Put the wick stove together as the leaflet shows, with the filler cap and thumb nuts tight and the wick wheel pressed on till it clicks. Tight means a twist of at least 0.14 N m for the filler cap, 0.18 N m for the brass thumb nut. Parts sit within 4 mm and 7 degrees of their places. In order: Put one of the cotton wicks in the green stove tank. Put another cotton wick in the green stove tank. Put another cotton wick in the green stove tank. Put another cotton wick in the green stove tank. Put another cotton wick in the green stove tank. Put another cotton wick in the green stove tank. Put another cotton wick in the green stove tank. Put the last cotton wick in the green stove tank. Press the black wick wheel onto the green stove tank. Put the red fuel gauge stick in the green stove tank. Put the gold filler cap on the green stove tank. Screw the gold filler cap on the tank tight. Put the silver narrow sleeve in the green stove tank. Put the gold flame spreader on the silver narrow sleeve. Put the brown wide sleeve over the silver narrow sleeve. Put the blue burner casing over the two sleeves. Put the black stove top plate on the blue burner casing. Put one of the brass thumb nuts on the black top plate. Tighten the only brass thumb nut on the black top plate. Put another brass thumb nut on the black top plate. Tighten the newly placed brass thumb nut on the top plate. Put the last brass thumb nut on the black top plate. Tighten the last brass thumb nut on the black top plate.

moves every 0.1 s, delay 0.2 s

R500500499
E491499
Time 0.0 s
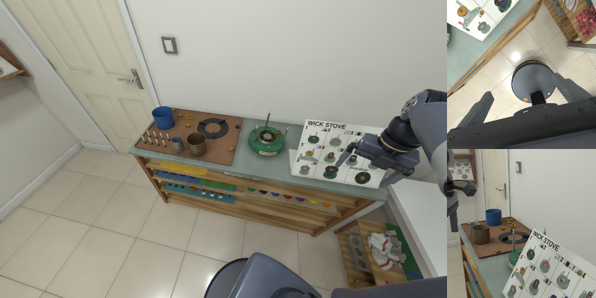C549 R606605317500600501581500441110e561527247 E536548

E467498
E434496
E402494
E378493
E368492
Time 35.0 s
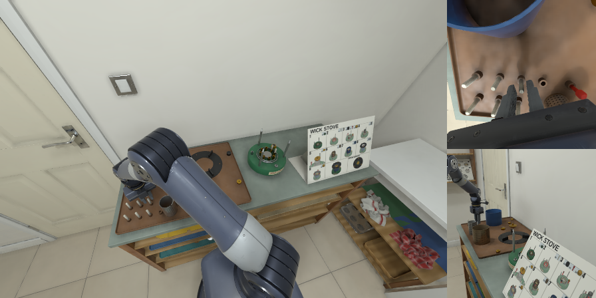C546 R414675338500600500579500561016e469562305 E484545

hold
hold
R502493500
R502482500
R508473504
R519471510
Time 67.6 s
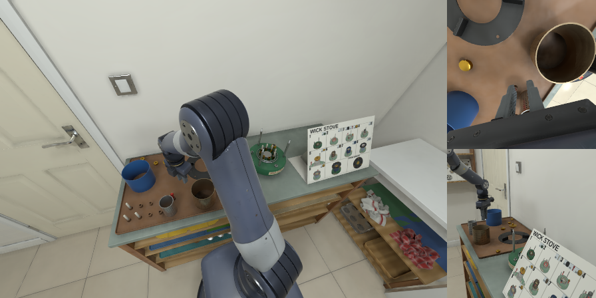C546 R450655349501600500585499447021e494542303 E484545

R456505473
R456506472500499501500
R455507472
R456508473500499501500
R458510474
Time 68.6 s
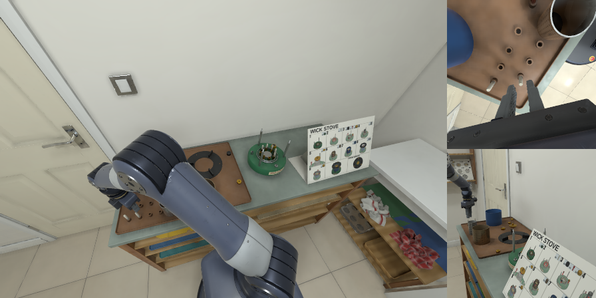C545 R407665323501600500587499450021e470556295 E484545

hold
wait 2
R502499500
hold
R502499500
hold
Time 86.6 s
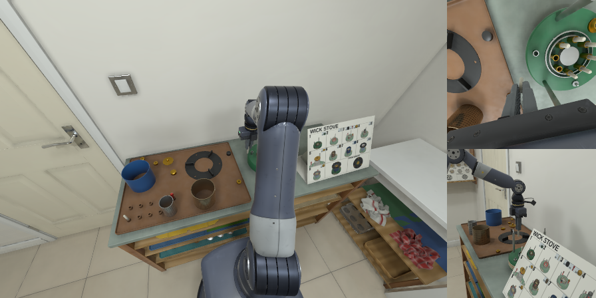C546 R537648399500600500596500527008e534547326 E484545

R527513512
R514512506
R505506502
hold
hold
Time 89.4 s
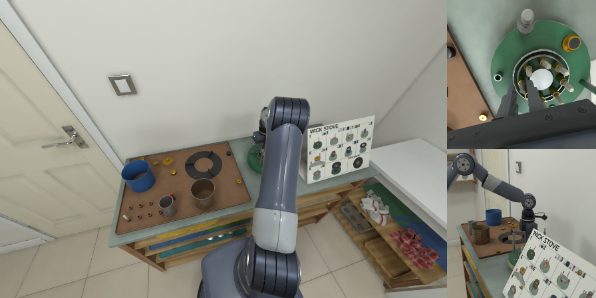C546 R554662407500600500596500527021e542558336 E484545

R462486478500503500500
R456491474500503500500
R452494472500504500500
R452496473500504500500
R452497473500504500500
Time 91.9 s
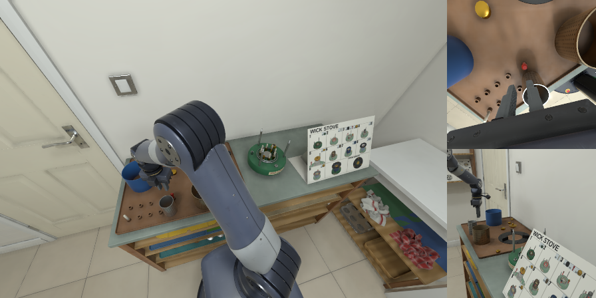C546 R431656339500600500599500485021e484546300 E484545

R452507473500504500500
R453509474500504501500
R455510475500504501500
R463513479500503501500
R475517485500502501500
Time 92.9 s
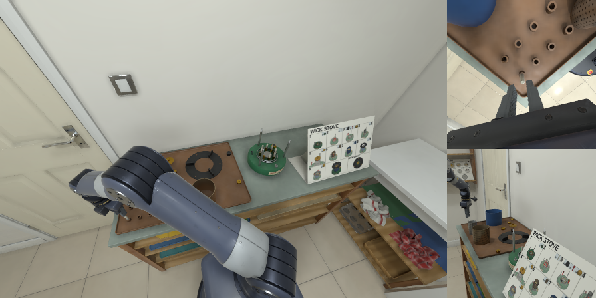C545 R395667319500600500597500475021e462564294 E484545

R501504500
R502511499
R502516498
R502517499
R501512500
R501506500
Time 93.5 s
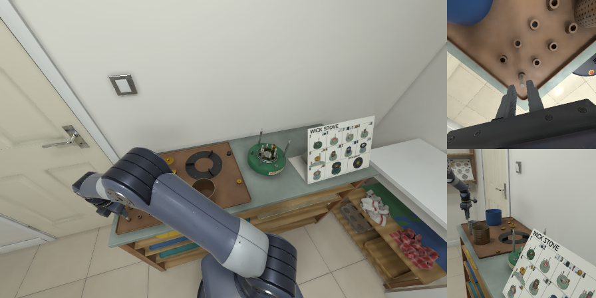C545 R395672319500600500597500475021e461566294 E484545

hold
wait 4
R502499500
hold
hold
hold
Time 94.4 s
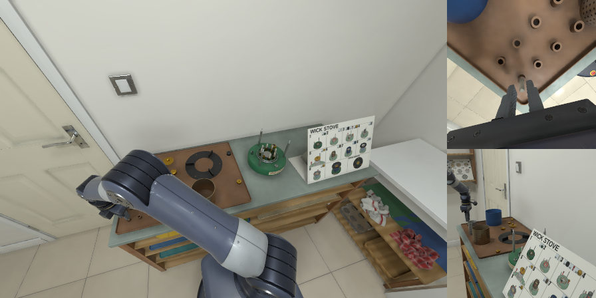C545 R395675319500600500597500475021e460567295 E484545

R501499500500500500479
hold
hold
hold
hold
hold
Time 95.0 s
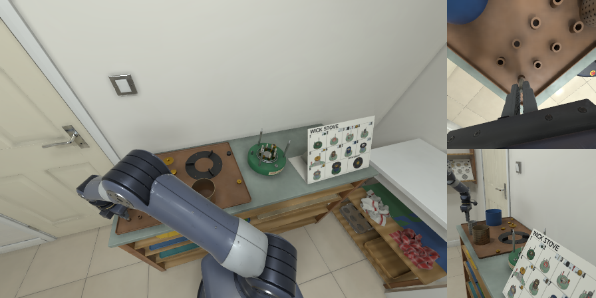C545 R395675319500600500597500475008e460567295 E484545

R502493500
R503482501
R512476506
R527477515
R538481524
R544485527
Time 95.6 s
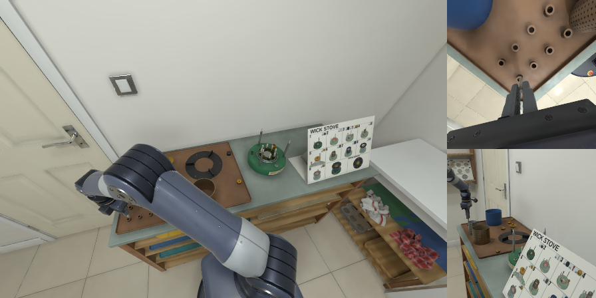C545 R399668321500600500597500475008e463563295 E484545

R547487527
R549488528
R548489528
R548490528
R548490527
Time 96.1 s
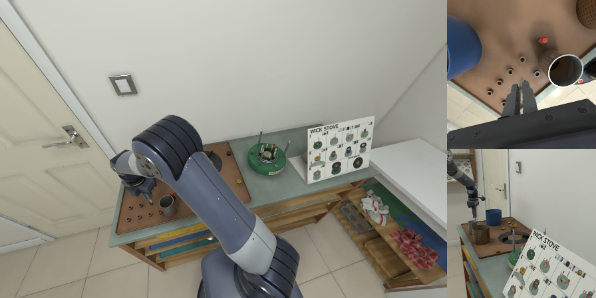C546 R425660337499600500597500475008e481549301 E484545

R548491527
R549491527
R549492526
R550492526
R550492526
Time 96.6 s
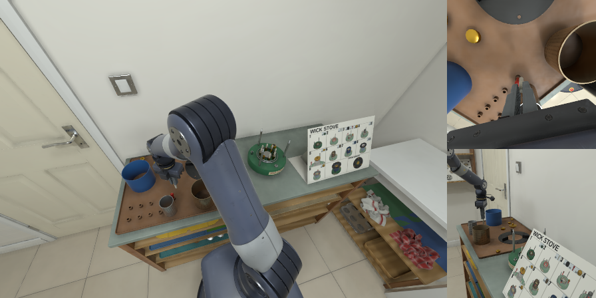C546 R448656351500600500597500475008e493543305 E484545

R549492525
R549492526
R549493525
R550494525
R550494524500500500500
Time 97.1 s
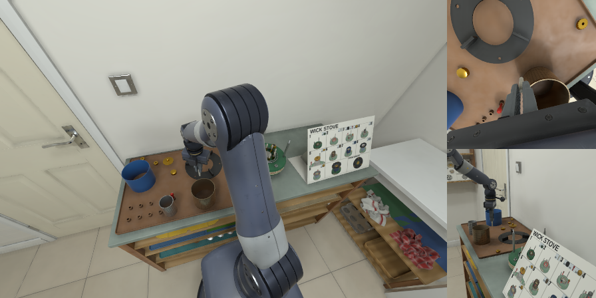C546 R475652366500600500597500475008e507540308 E484545

R550494524
R550494523
R551494523
R551495523
R550495523
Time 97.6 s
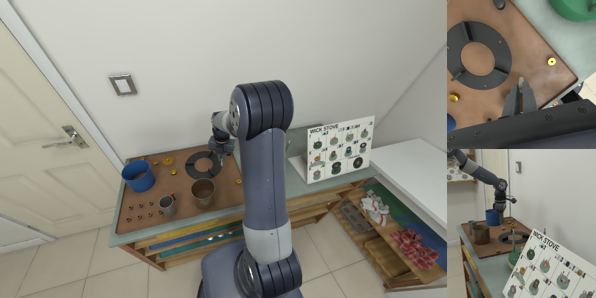C546 R505649380499600500597501475008e521540314 E484545

R551496522
R551497520
R551497520
R552498519
R552501517500500500500
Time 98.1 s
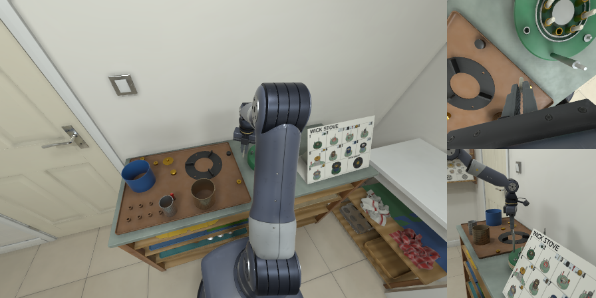C546 R533647393500600500597500475008e532543321 E484545

R550504515
R542509512
R528515507
R514514503500500499500
R505507500
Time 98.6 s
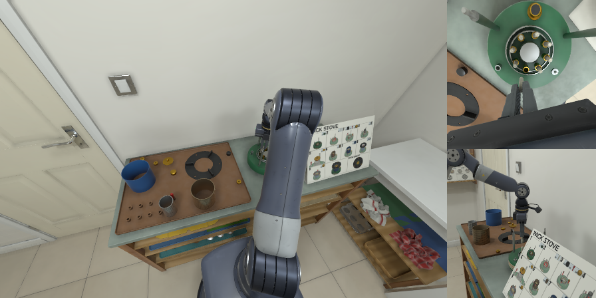C546 R556651400499600500597501475008e543550328 E484545

R501501499
hold
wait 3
R499500499
hold
hold
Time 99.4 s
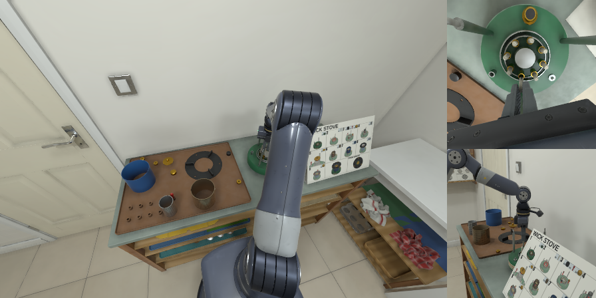C546 R558653400500600500597500475008e543551329 E484545

R500499499
hold
R500500499
R500505499
R501511499
R501515500
R500515500
R500515499
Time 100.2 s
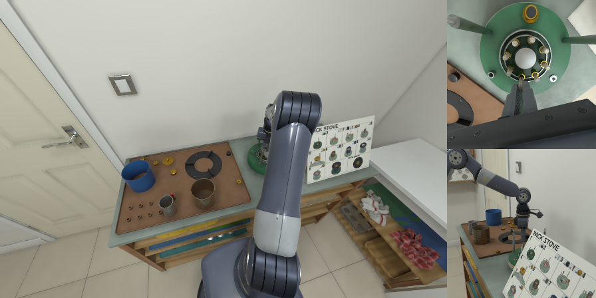C546 R558655400500600500597500475008e543552330 E484545

R500513499
R500507499
hold
hold
R500500499500500500514
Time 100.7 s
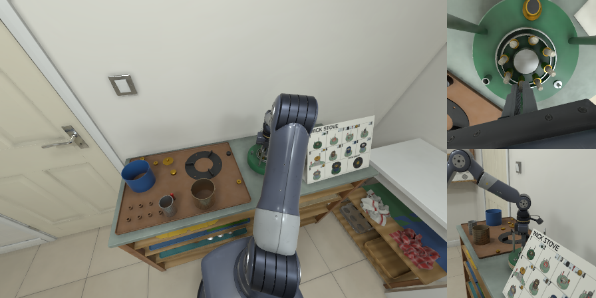C546 R558662400500600500597500475008e544555333 E484545

hold
hold
hold
R500496499
R500489499
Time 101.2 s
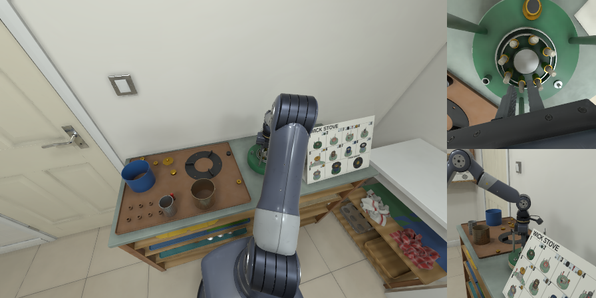C546 R558662400500600500597500475022e544555333 E484545

R500482499
R500479499
R500483500
R500492500
hold
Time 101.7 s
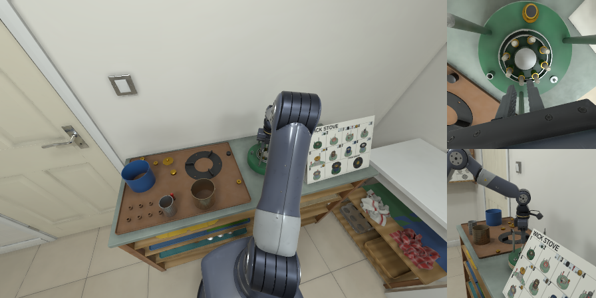C546 R558655400500600500597500475022e543552330 E484545

hold
R491497503500503500520
R481495507500507500500
R473499511500511500500
R469504513500516500500
R469507513500518500500
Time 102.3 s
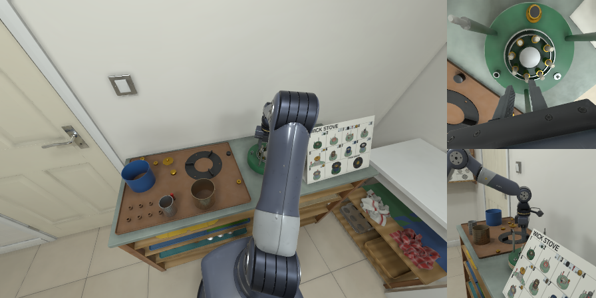C546 R554653402500600500595500470032e541552330 E484545

R471507511501518500500
R473507511501518500500
R473508511500518500500
R474509510500518500500
R474510510501518500500
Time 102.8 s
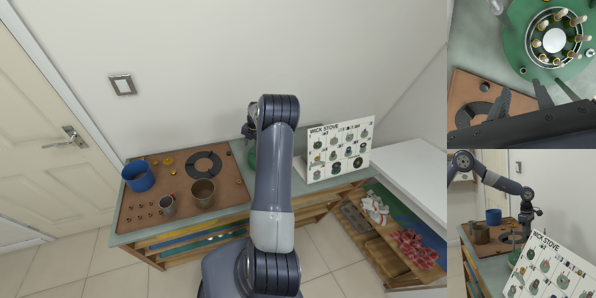C546 R536657410500600500579500439042e533558336 E484545

R475510510501517500500
R475510510500518500500
R474512510500518500500
R474514511501518500500
R474517511501518500500
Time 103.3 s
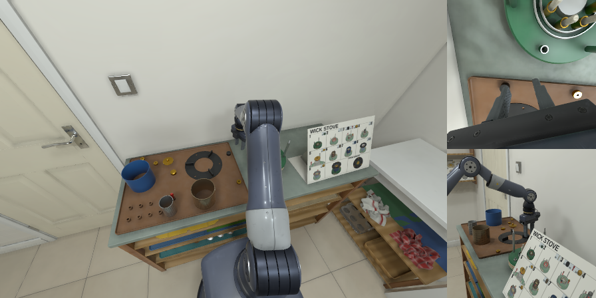C546 R522663416500600499554499416042e526565342 E484545

R475520510501517500500
R481523507500512500500
R489523504500507500500
R496514501
R499504500
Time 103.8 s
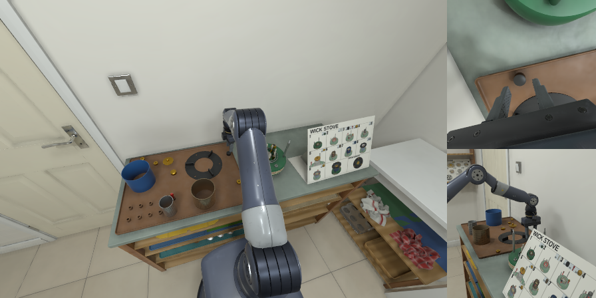C546 R510673421500600499529499404042e520574347 E484545

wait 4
R501499499
hold
hold
hold
R502508499
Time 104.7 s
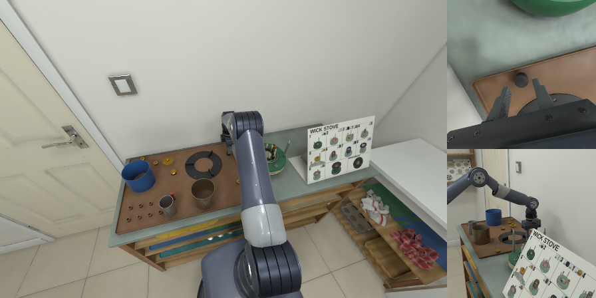C546 R509677421500600500527500404042e519576348 E484545

R503516499
R502519499
R501515500
R501509499
hold
hold
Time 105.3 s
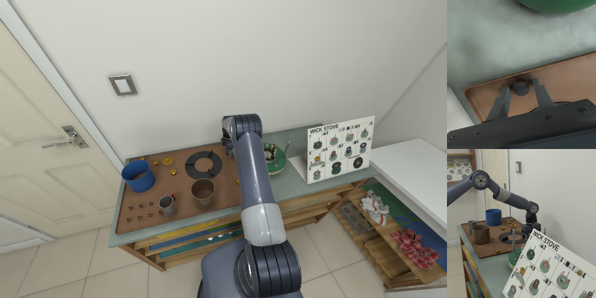C546 R509684421500600499527499404042e519581350 E484545

R500499500
hold
R500499499500500501460
R500499499500500501460
R501499499500500500460
hold
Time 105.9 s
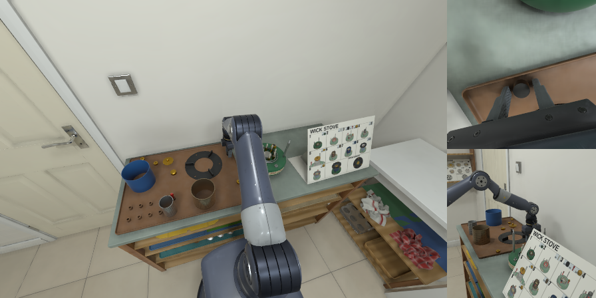C546 R509685421500600500527500404032e520581350 E484545

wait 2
R501498499
R502488499
R506477497501498500500
R516471491501492500500
R526470485500486500500
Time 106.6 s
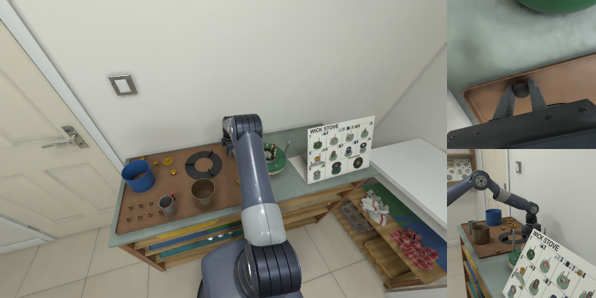C546 R510681421500600500527500404027e520577349 E484545

R531471482499483500500
R532475482499482500500
R532478482499482500500
R531480483500482500500
R531482483500481500500
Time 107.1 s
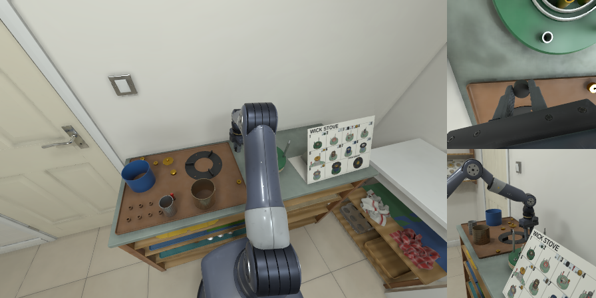C546 R523668414500600500550500413027e527565342 E484545

R531483483500481500500
R531484483499482500500
R531485482499482500500
R531486482500482500500
R532486482500482500500
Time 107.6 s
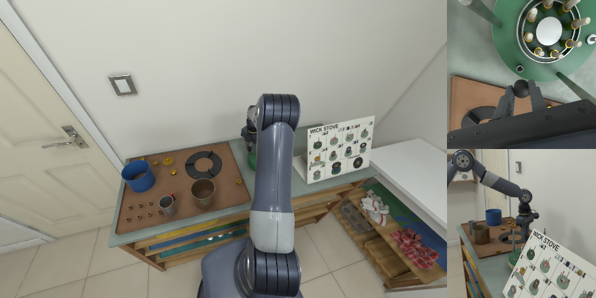C546 R542658404500600500579500438027e537553332 E484545

R532489482500483500500
R534491481500482500500
R536494480500482500500
R537499480500482499500
R532509482500483499500
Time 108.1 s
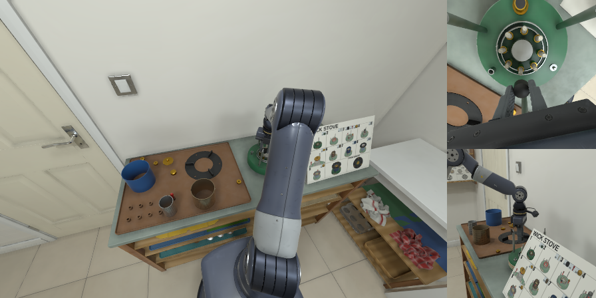C546 R559652395499600501595501468027e545547324 E484545

R526518485500486500500
R516523491500491500500
R508525495500494500500
R502516498
hold
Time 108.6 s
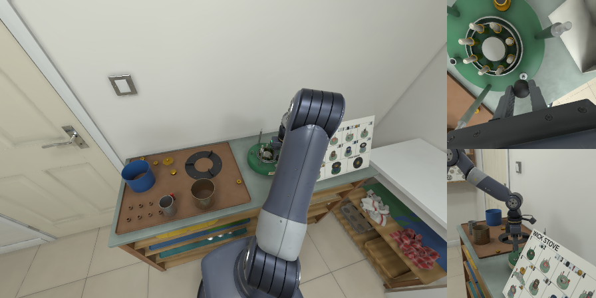C546 R573659388500600501600500492027e550549324 E484545

hold
hold
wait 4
R499500500
hold
hold
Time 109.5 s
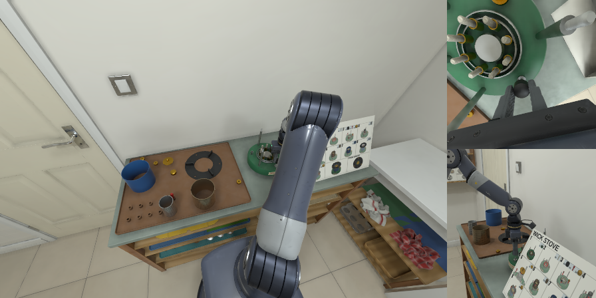C546 R573663388500600501600500494027e551550326 E484545

R500499499
R500502499
R500508499
R500514500499500500500
R500516500
R500515500
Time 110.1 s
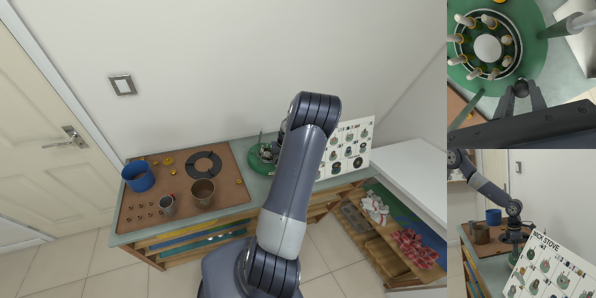C546 R573665388500600500600500494027e552551326 E484545

R500514499500500500500
R499512500
R499509500
hold
hold
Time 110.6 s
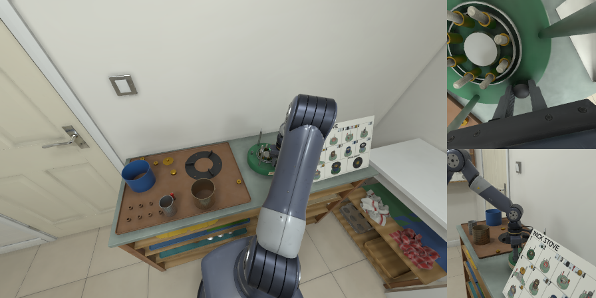C545 R573671388500600500600500494027e553554330 E484545

hold
R499505500
R499503500
R499501500
R499499500
hold
R499498500
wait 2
R499498500500500500514
R499498500500500501509
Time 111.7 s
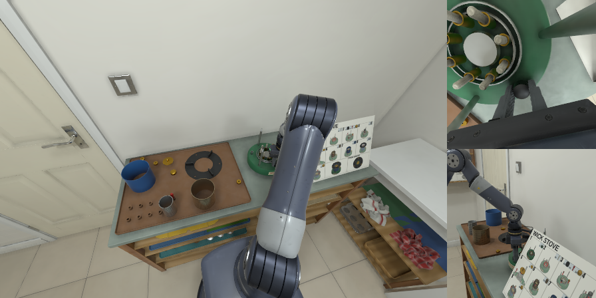C546 R573671387500600499600500494027e552554329 E484545

hold
hold
hold
hold
R500494499
R500482499
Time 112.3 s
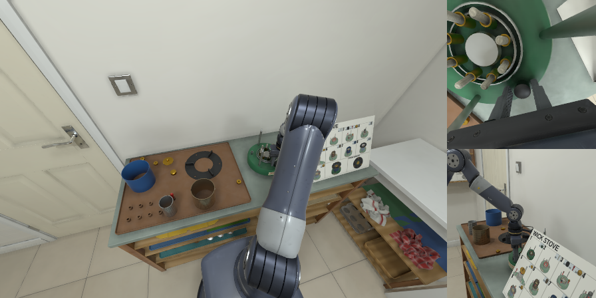C546 R573670388499600499600501494036e553554329 E484545

R495473496
R487470491500501500500
R476472484500502500500
R465477479500502499500
R457482477500503500500
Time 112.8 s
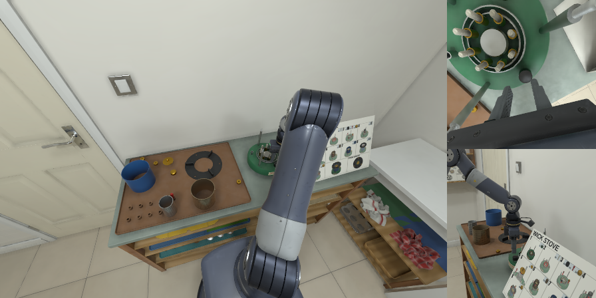C546 R568658384499600500600500492036e548546321 E484545

R454487478500503500500
R452491478500503500500
R452494479500503500500
R452495481500504501500
R452496482499504501500
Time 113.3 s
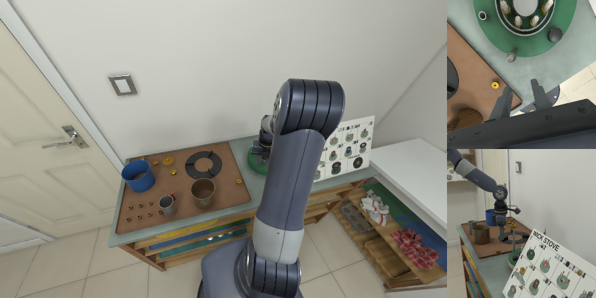C546 R543651372501600500599499487036e535536309 E484545

R451497483499503500500
R449498483500503500500
R450498484500504501500
R451499485500504501500
R450500485500504501500
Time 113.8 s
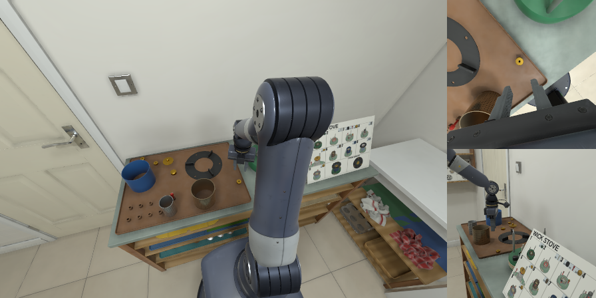C546 R516649363500600500598500480036e525533302 E484545

R449501485500504500500
R450502487500504500500
R449503488500503501500
R449504488500503501500
R449504488501504501500
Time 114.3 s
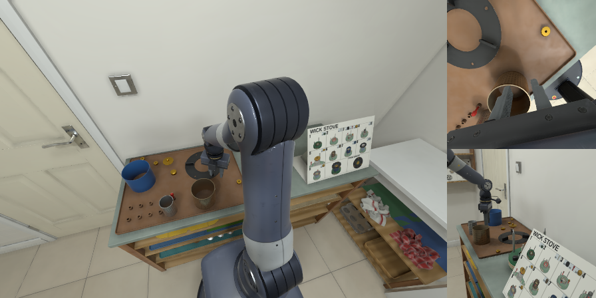C546 R491650356501600500596499473036e517533300 E484545

R450506489501504501500
R449507489500503501500
R451509490500503501500
R450512490500503501500
R452516491500503500500
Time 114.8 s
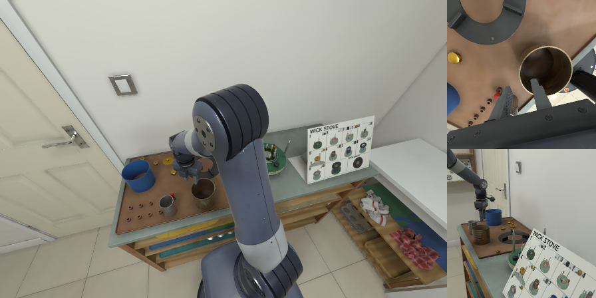C546 R463653349500600500595500467036e505537301 E484545

R456520492500503500500
R467524495500502501500
R481525497
R492520499
R498509499
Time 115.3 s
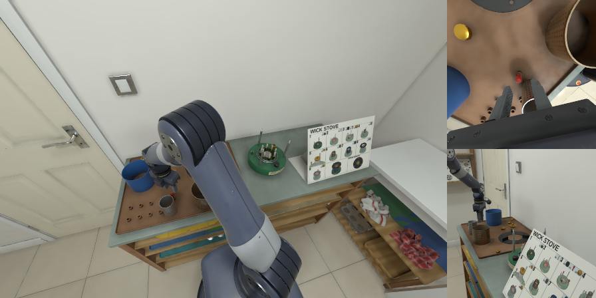C546 R441664345501600500593499463036e489546305 E484545

hold
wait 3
R502499500
R503499500
hold
hold
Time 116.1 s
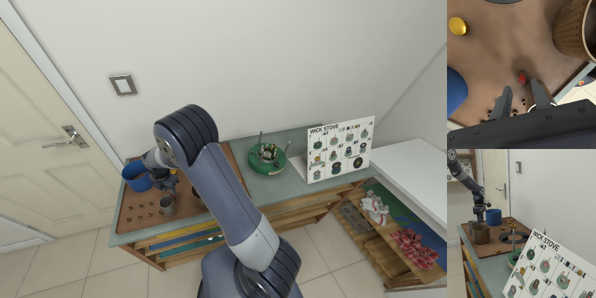C546 R439668345500600500593500463036e485549307 E484545

hold
R502508500
R502517501
R502520501
R502516500
R502510499
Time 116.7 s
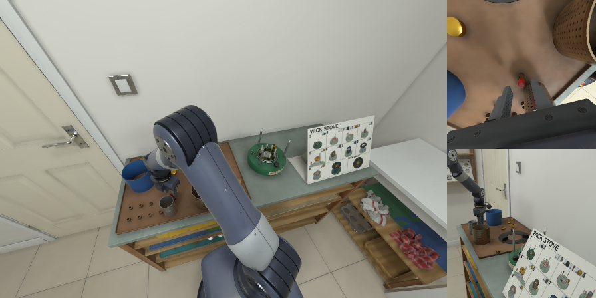C546 R440673345500600500593500463036e483552309 E484545

hold
hold
hold
R501499500500501500464
hold
hold
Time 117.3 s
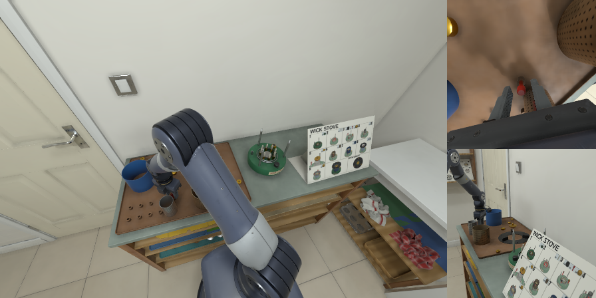C546 R440677345500600500593500463036e482553310 E484545

hold
hold
hold
R501493500
R501482500
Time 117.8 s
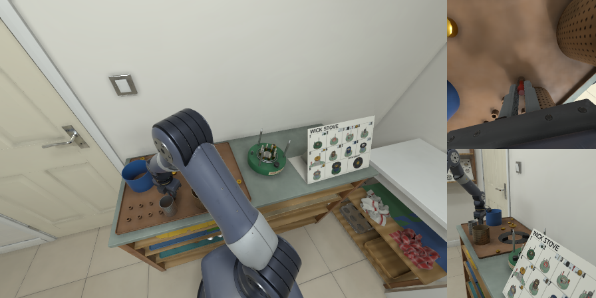C546 R440677345500600500593500462013e482553310 E484545

R507473503500499500500
R517470509500497500500
R528472516500495500500
R536475522500494500500
R541480525500493500500
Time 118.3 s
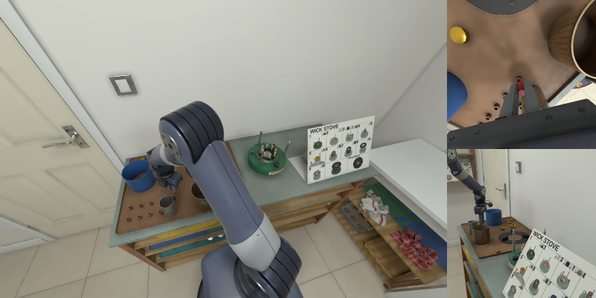C546 R445665348500600500594500465013e488548307 E484545

R544484527500492500500
R545487527500492500500
R544488526500492499500
R545490527500492499500
R544491528500491500500
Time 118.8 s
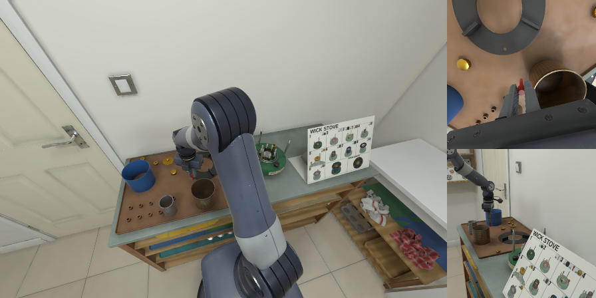C546 R467656362499600500598501479013e502542309 E484545

R545492527500491500500
R544493527500492500500
R544494527500491500500
R546494528500491499500
R545495527501491499500
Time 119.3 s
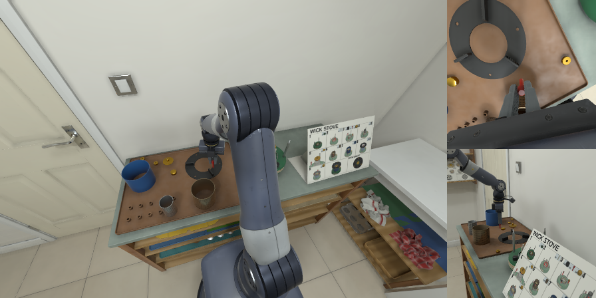C546 R491652378499600500600501495013e513541314 E484545

R544496526500492500500
R544497527500492500500
R545497528500492500500
R545498527501492500500
R545500527501492500500
